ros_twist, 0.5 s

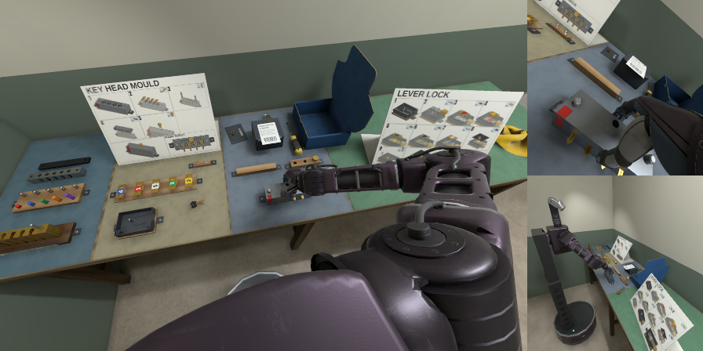R 392 -234 57, -6 10 -99, 98 -18 -8, 55, tips 13 9 105, 20 76 106, 6 76 106, -9 36 47, -18 35 43. Base. Head -21 58. Camera 115 -28 678, 50 -19 -85, -36 -93 0

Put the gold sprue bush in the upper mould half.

twist: {linear: {x: 0.008, y: -0.014, z: 0.062}, angular: {x: -0.01, y: -0.01, z: 0.04}}
gripper: {position: 0.050}
thumb: {thumb_x: 0.000, thumb_y: 0.020, thumb_z: 0.001}
index: {index_x: 0.000, index_y: -0.018, index_z: -0.001}
middle: {middle_x: 0.000, middle_y: -0.018, middle_z: -0.002}
ring: {ring_x: 0.000, ring_y: -0.003, ring_z: 0.017}
little: {little_x: 0.001, little_y: -0.004, little_z: 0.014}
cmd_vel: {linear: {x: 0.000, y: 0.000}, angular: {z: 0.000}}
head: {pan: 0.00, tilt: 0.00}
